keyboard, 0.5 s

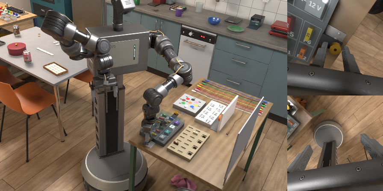R -160 875 1294, 0 100 0, -91 0 -42, 110. L 93 1137 1279, 0 100 0, -34 -1 -94, 34. Base. Camera 1169, 3 55 83, 100 -6 0

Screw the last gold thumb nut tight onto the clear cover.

L> q58
